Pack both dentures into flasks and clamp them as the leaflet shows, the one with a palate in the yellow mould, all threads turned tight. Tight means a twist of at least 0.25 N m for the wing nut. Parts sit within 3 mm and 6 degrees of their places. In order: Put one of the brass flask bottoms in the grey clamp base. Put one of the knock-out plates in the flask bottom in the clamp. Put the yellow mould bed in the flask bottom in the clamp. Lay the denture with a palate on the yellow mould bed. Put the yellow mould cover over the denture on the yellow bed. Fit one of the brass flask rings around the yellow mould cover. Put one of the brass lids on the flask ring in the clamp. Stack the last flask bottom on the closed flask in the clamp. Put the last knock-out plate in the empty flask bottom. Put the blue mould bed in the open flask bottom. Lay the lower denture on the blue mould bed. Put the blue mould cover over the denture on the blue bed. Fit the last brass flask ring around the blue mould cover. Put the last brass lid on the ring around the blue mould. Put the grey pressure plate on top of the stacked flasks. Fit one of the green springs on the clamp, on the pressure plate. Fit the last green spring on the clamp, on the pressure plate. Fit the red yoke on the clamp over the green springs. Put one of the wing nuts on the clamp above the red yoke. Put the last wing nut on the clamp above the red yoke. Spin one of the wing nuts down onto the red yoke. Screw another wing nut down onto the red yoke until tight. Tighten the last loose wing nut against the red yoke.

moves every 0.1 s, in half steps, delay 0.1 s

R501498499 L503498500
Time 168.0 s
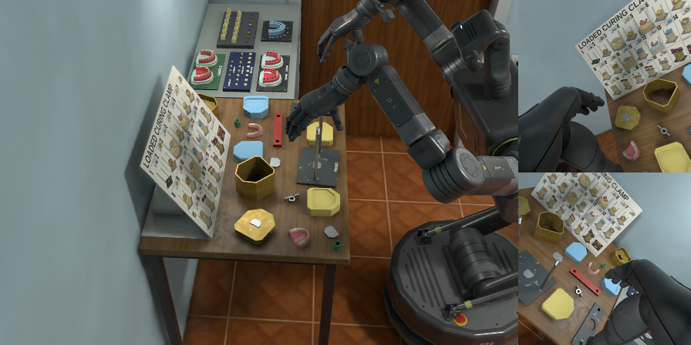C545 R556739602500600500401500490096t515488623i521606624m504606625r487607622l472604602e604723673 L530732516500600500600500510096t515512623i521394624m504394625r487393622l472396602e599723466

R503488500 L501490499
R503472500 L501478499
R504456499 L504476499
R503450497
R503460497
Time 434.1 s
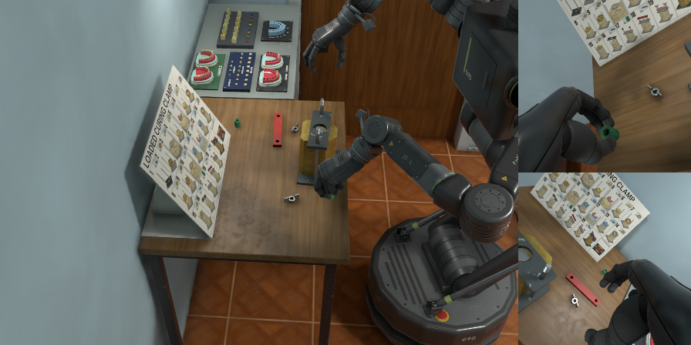C545 R544746603499600500401499484062t515508624i524585626m507585625r490540566l479539559e593699683 L542773512500600499600501507011t515465624i524439625m506439625r490457556l478458551e610729448

L486412589501554499500
L488412590501556501500e453458540
L488414588501556501500e456456540
L488424585500554500500
L489444580500552500500
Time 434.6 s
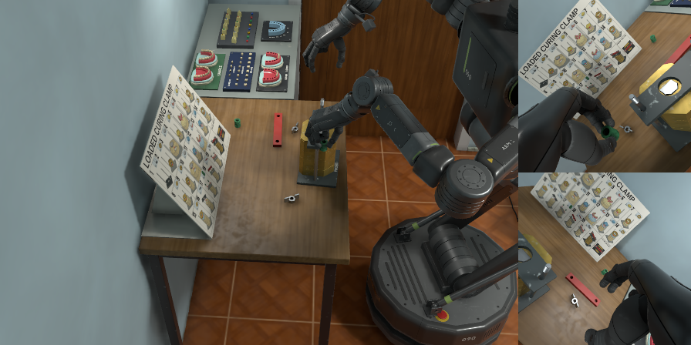C545 R544746603500600500401499484062t515508624i524585626m507585625r490540566l479539559e593699683 L538752534500600500591500459011t515465624i524439625m506440625r490457556l478458551e598719459

L491474565501542501500
L495506541501526501500
L501518518500512500500
L503512503500504500500
hold
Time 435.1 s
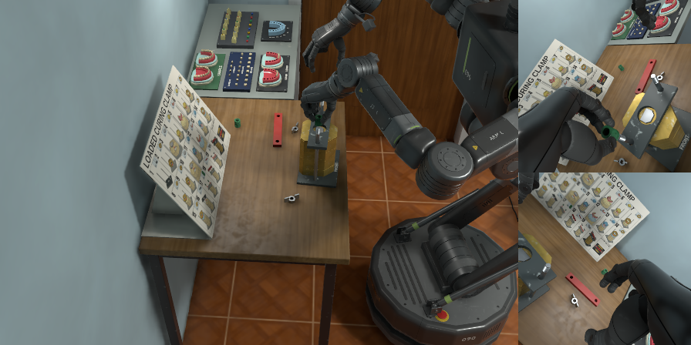C545 R544746603499600500401499484062t515508624i524585626m507585625r490540566l479539559e593699683 L536749546500600499578500437011t515465624i524439626m506440625r490457556l478458551e593720465

hold
L501498499
hold
L501502499
L504504499
L504506499
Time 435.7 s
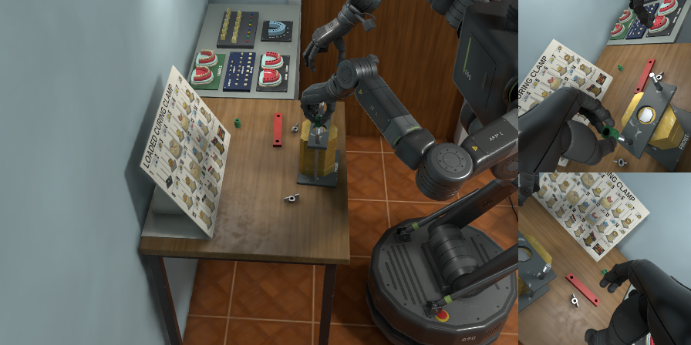C545 R544746603499600500401499484062t515508624i524585626m507585625r490540566l479539559e593699683 L536750546500600500578500437011t515465624i524439626m506440625r490457556l478458551e593720465

L503506500
L501508499
L501508499
L503506497
L503504497
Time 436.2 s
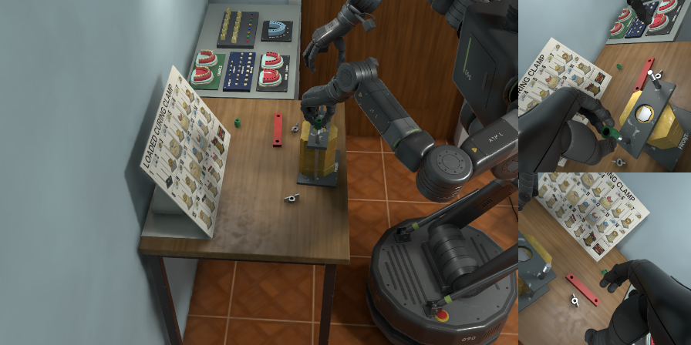C545 R544746603499600500401499484062t515508624i524585626m507585625r490540566l479539559e593699683 L536752546500600500578500437011t515465624i524439625m506440625r490457556l478458551e594721465

L501502499
Lt501487495i498508497m500505498
hold
hold
hold
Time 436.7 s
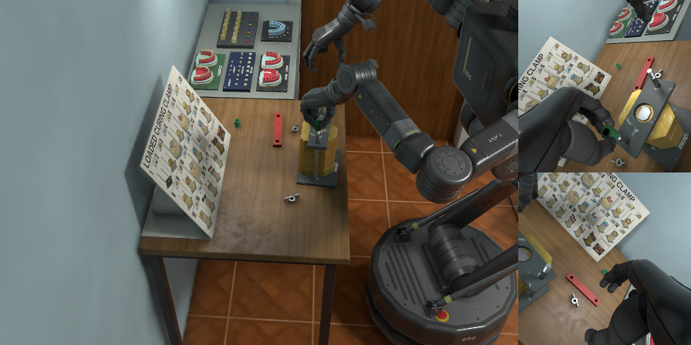C545 R544746603499600500401499484062t515508624i524585626m507585625r490540566l479539559e593699683 L536753546500600500578500437011t515465624i524440625m506440625r490457556l478458551e594722465

L504498499
L504498496
hold
hold
hold
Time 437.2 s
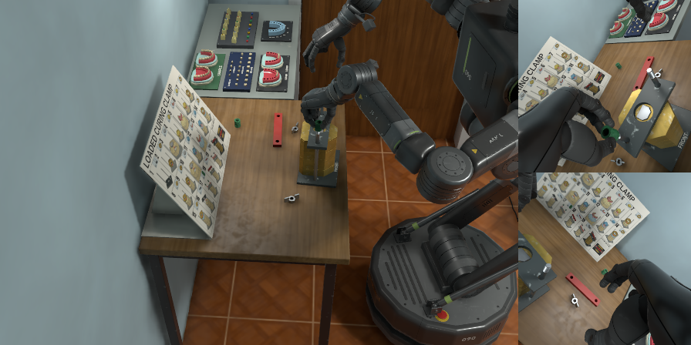C545 R544746603499600500401499484062t515508624i524585626m507585625r490540566l479539559e593699683 L536753546500600500578500437011t515465624i524439625m506440625r490457556l478458551e594722464

L501522499
L501546499
L504558499
L503550497
L503532497
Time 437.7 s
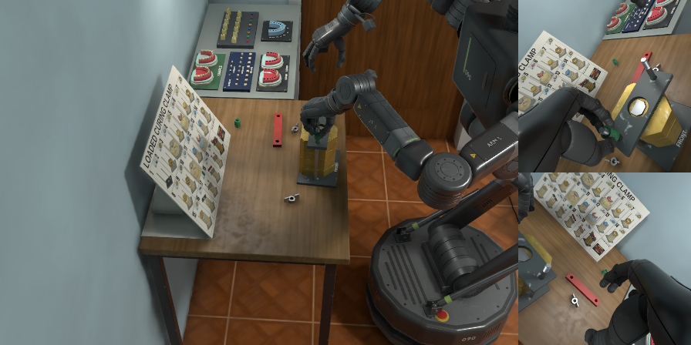C545 R544746603499600500401499484062t515508624i524585626m507585625r490540566l479539559e593699683 L536763546500600500578500437011t515465624i524439625m506440625r490457556l478458551e595727464

hold
hold
hold
Lt501493498i499504499m500503499
Lt500501500i500501500m500501500
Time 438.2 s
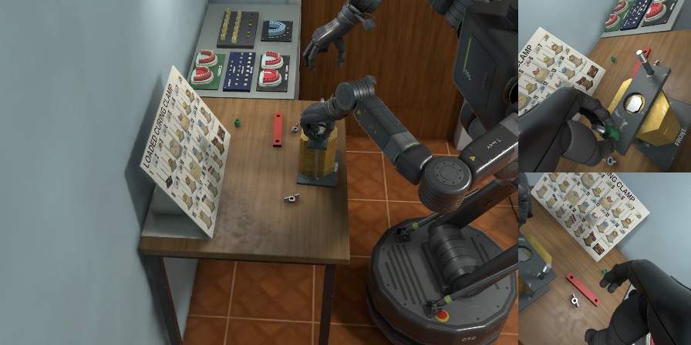C545 R544746603499600500401499484062t515508624i524585626m507585625r490540566l479539559e593699683 L536765546500600500578500437011t515465624i524439625m506439625r490457556l478458551e595728464

Li500499500m500499500
Lt500501500i500498500m500498500
L503498500t500502500i500498500m500498500
Lt500503500i500497500m500497500
Lt500506500i500495500m500494500r500500503l500501503
Lt500506500m500495500r500501503
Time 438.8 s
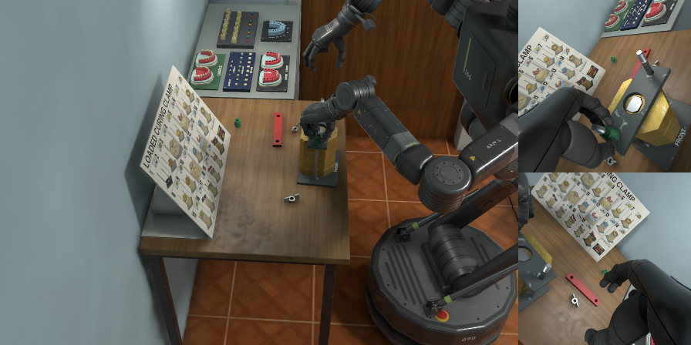C545 R544746603499600500401499484062t515508624i524585626m507585625r490540566l479539559e593699683 L536765546500600500578500437020t515470624i524435625m506435625r490457556l478458551e595728464

Lr500502507l501502506
Lr500501504l500501503
R490506501501504499500t500506500i500495500m500494500 L503482497r500501503l500500503
R467522504501508499500t500512500i500489500m500489500 L503452497r500500502l500500502e497470497
R442542506500514500500t500512500i500488500m500488500 L503418494
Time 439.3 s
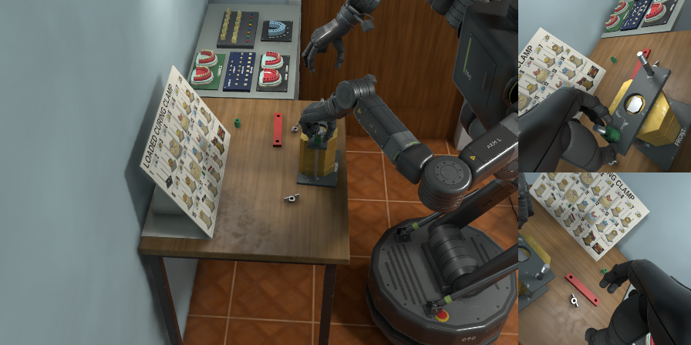C545 R541748603500600500401500487052t515513624i524580626m507580625r490540566l479539559e591699682 L536761546500600500578500437027t514474624i524432626m506432625r490459563l478460557e595726464

R421556507499518501500t500507500i500493500m500497500 L506394489500496500500r500500502
R411564512500522500500t500505499m500497499e462518467 L519402468500484500500r500500502l501500501
R408566512500522500500t500499500i500497500m500498500e458518460 L536430434500468500500
R407564510501522501500t500503500m500496500e460524458 L551468406500456500500r500500502
R408564509500522503500t500504500i500496500m500498500e457526453 L557492392501448501500l500501501
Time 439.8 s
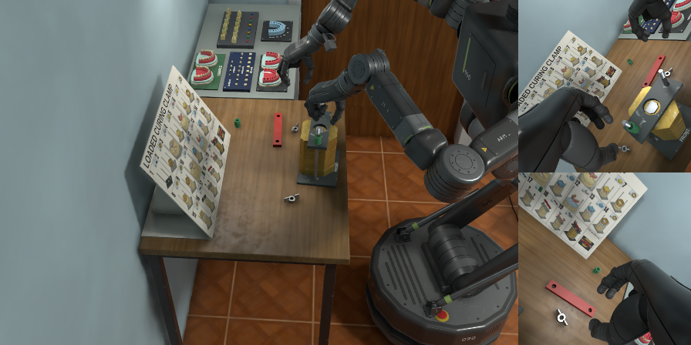C545 R519764606501600500400501505036t515520624i524571626m506572625r490540566l479539559e582705674 L542742534499600500588500453028t514474624i524432626m506432625r490459565l479460559e600716456

R408566509500524503500t501515497i499492498m500494498r500500498l500500498 L557508389501446499500
R406566513500524503500t500499500i500499500m499500500r500500501l500500501 L557514389501446499500
R404568513500524503500t499497501i500502500m500500501r500500501l500500501 L557514392499448499500
R404566513500522503500 L555512393499448499500
R405566512501522501500 L549510404499454499500
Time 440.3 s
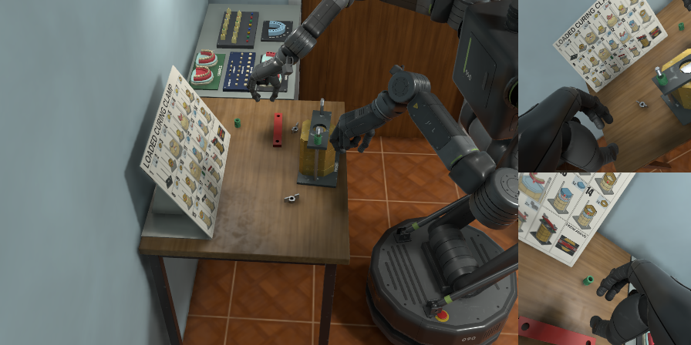C545 R495782609501600500403501524031t515523624i524570625m506570625r490540566l478539560e572714660 L555745507499600500600501498028t514474624i524432626m506432625r490459566l478461559e620716440

R408564512501522501500e464542415 L539508426500464500500
R425558509500518503500 L525504456500478500500
R448550506500514503500 L512502483
R472536505 L504500499
R489516503 L503498503499500499500
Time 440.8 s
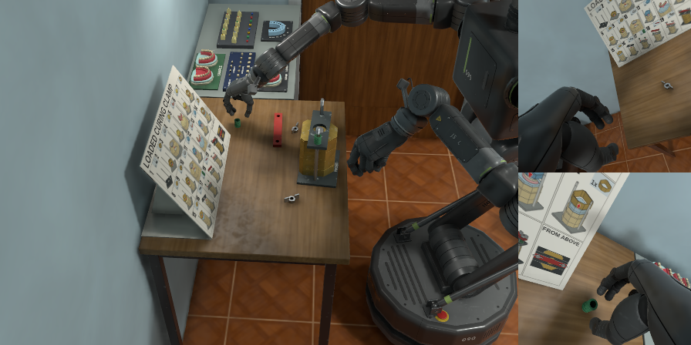C545 R478796611501600500407501537032t515523625i524570625m506570625r490540566l478539560e565724643 L561746496499600500599501516028t514474624i524432626m506432625r490459566l478461559e629717436

hold
hold
hold
hold
hold
L500498503
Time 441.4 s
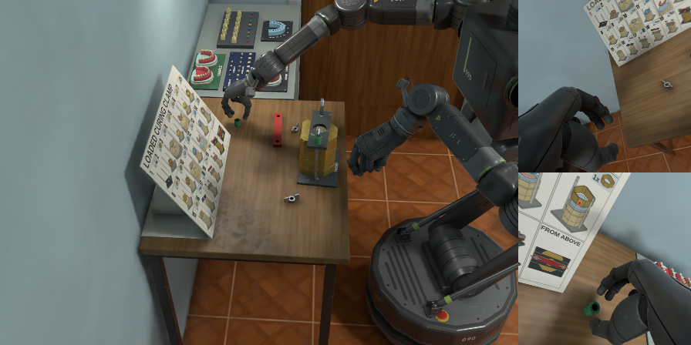C545 R478797611500600500407500537032t515523625i524570625m506570625r490540566l478539560e565724642 L561746496500600500599500516028t514474624i524432626m506432625r490459566l478461559e629717436

L500498503
hold
L501498501
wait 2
R500512503
R500524503499500501500
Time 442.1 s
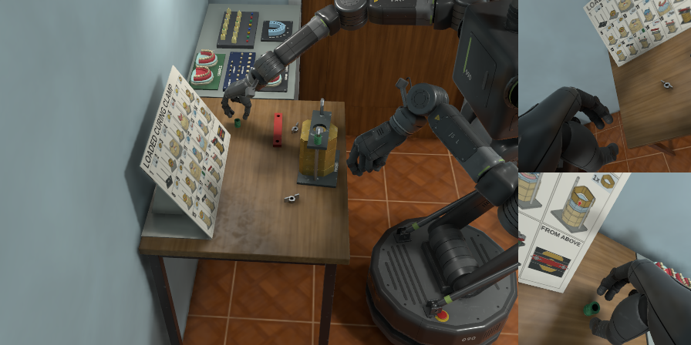C545 R478797611500600500407500537032t515523625i524570625m506570625r490540566l478539560e565725642 L561746497500600500599500516028t514474624i524432626m506432625r490459566l478461559e628717436

R500534503
R501530501
R503518500
hold
R501498501
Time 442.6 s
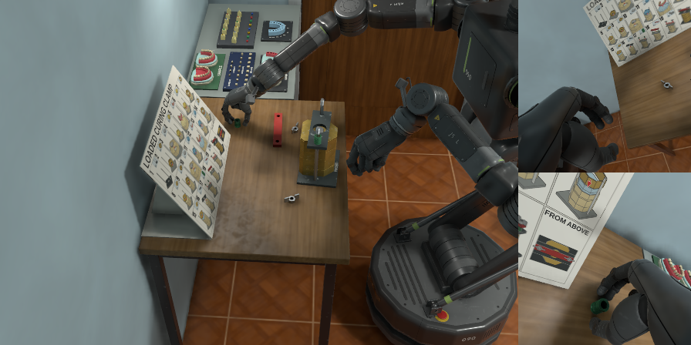C545 R478803611500600500407500537032t515523625i524570625m506570625r490540566l478539560e565728641 L561746497500600500599500516028t514474624i524432626m506432625r490459566l478461559e628717436

Rt500504500i500498500m500497500
Rt500509500i500492500m500491500
Rt500513500i500489500m500488500
Rt500504499i500496500m500498499
Rt501506498i500498499m500497498r500500499l501500499
Rt501509497i499497499m500496498r500500497l501500497
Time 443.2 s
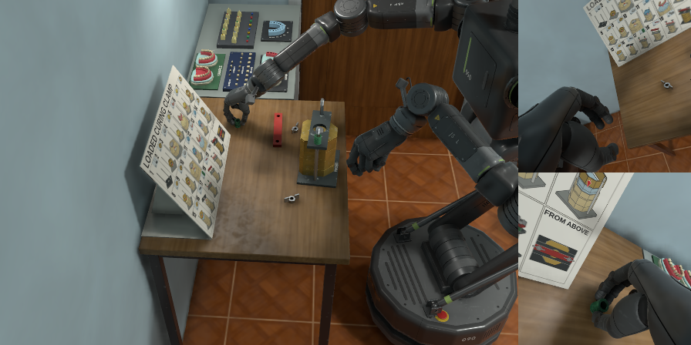C545 R478803611500600500407500537015t515532624i524562625m507562625r490540566l478539560e565728641 L561746497500600500599500516028t514474624i524432626m506432625r490459566l478461559e628717436

hold
Ri499496499r500500497l501500497
Rt500508498m499495499r500500497l501500497
Ri499496498m499495498
Rt500509498r500500497l500500498
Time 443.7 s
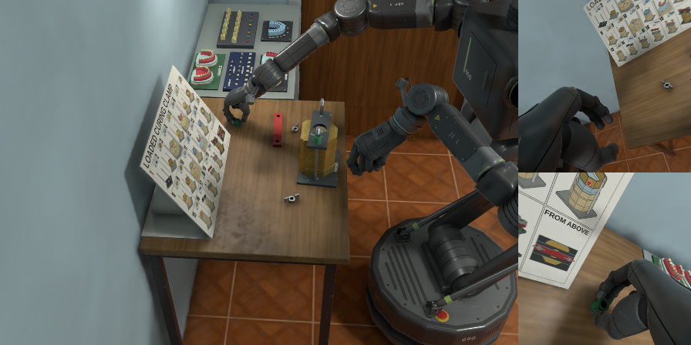C545 R478803611500600500407500537012t515534624i523561625m506561625r490540562l479539555e565728641 L561746497500600500599500516028t514474624i524432626m506432625r490459566l478461559e628717436

Ri500496499r500501497l500500498
R501496501
R501492501t500509497r500501497l500501498
R504480499t500509497m500495498
R509468497500498500500t500510497i499496499r500501498
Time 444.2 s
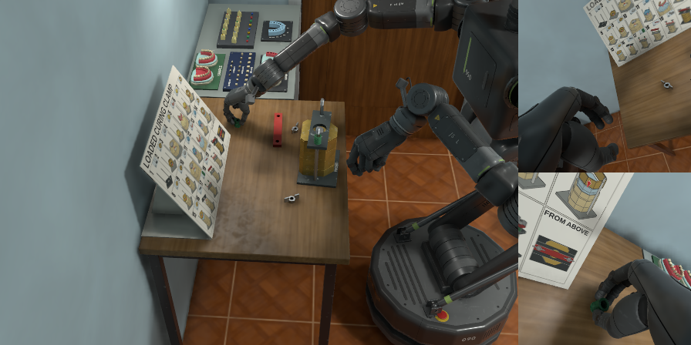C545 R477803611500600500407500537011t515534624i524561625m506561625r490541558l479540552e565728641 L561746497500600500599500516028t514474624i524432626m506432625r490459566l478461559e628717436

R521454490500488500500l500501499
R543440481500476500500i499495499r500501499e511454554
R565426467500464500500r499501499l500501499e519442568 Le501494499
R583420459499454499500t500511496m500494497e527444574
R591416453499448499500t500512496i499494498e530446565
